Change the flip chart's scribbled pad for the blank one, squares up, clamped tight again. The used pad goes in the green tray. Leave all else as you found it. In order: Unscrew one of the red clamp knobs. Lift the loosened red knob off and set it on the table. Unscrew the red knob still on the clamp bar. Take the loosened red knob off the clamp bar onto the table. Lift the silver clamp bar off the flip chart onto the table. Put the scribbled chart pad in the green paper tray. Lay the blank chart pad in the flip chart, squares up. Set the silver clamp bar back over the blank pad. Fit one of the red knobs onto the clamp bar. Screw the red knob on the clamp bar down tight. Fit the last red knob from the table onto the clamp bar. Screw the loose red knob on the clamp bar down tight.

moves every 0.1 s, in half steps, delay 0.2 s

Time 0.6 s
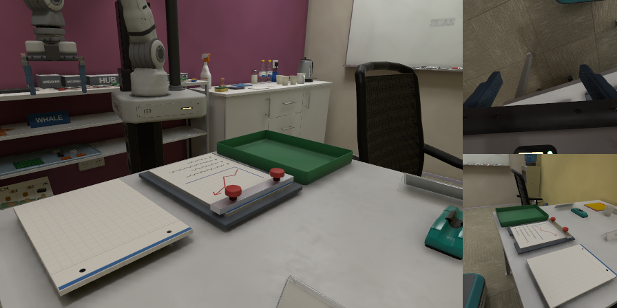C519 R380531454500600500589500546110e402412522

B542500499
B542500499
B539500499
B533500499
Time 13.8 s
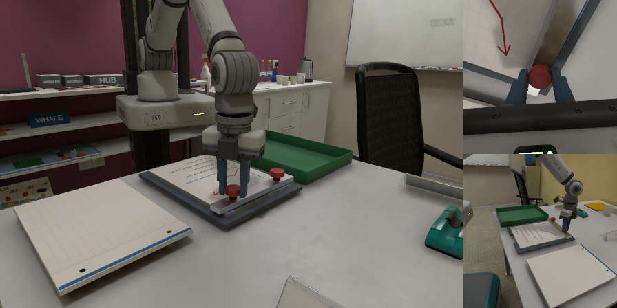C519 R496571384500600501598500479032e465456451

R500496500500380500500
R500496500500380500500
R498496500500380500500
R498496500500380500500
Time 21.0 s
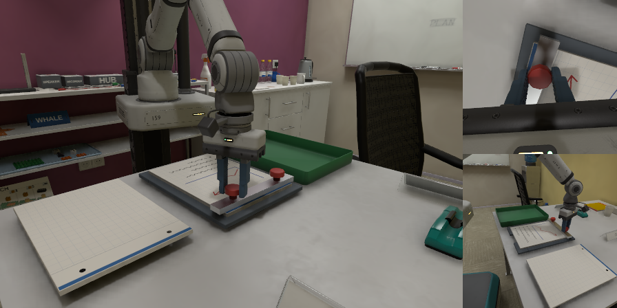C519 R496570384500600500405500531032e465455451

R500494500500474500500
hold
hold
R500494500498500500510
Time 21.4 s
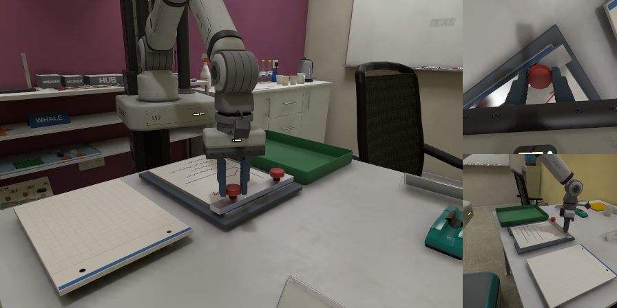C519 R496570384500600500402500478032e465455452

R500494500498500500509
hold
hold
R498500502502508500500
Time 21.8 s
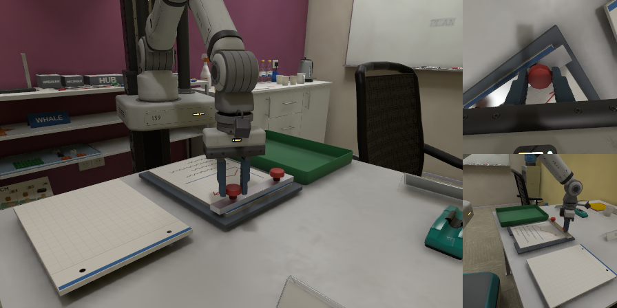C519 R496570383500600499403500478037e465455452

R498502500502546500500
R500502500500586500500
R500500502500606500500
R500500502500610500500
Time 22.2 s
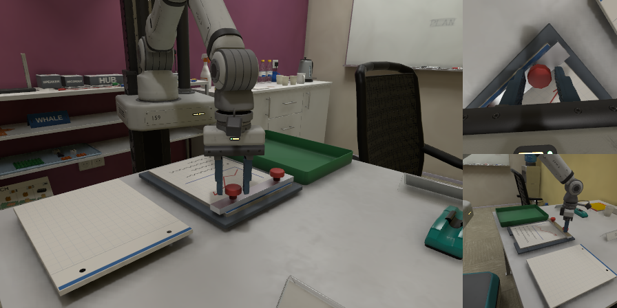C519 R496570383500600500400500501041e465455452

R500500500500610500500
R500500500500610500500
R500500500500610500500
R500500500500610500500
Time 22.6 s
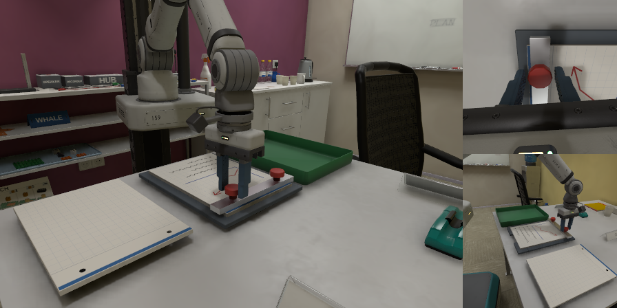C519 R496570383500600500432500574041e465455452

R500500502500610500500
R500500502500610500500
R500500500500610498500
R500500500500610498500
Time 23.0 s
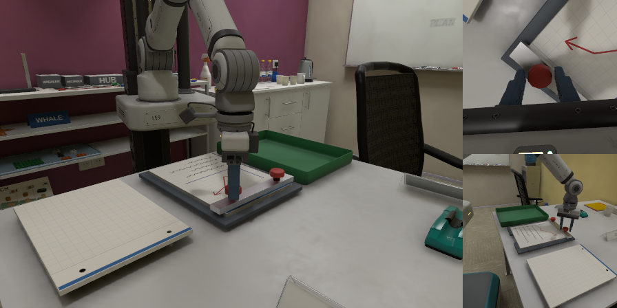C519 R496570384499600500508500600041e465455452

R498500500502610500500
R500500500502610500500
R500500500500612500500
R500500500500610500500
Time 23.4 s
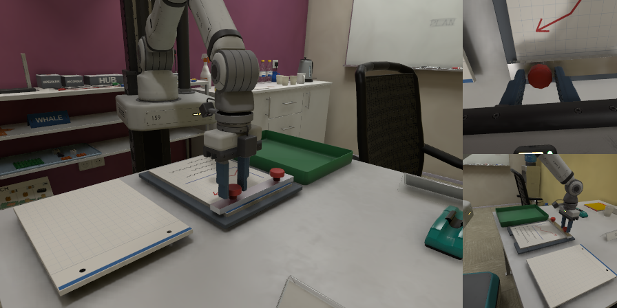C519 R496570384500600501579500562041e465455451

R500498500500610500500
R500500500500610500500
R500500502500610498500
R500500502500610498500
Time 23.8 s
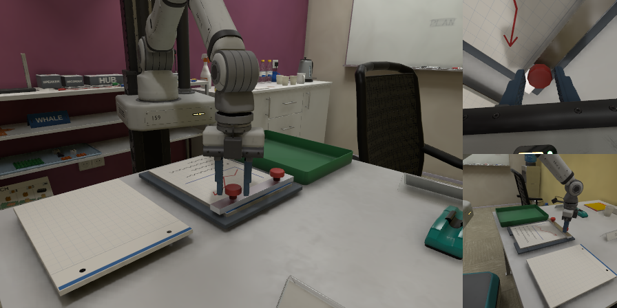C519 R496570383500600500599500484041e465456451

R500498500500610500500
R500500500500610500500
R500500500500610500500
R498500500500602500481
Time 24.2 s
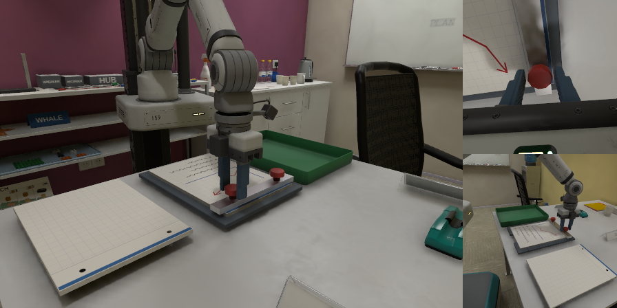C519 R496570384500600500555500417041e465455451

R500500500500564500500
R500500500500524500500
hold
R500500500500492500500
